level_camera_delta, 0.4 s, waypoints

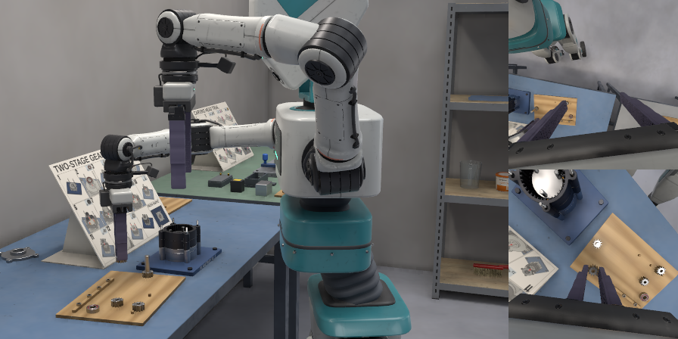R -323 524 1571, 0 100 0, 30 0 -95, 25. L -131 249 1197, 0 100 0, 2 0 -100, 128. Base. Camera 1450, 0 20 98, 100 0 0

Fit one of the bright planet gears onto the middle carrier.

R540450560500515500475 L500500501500500500500 B500500500
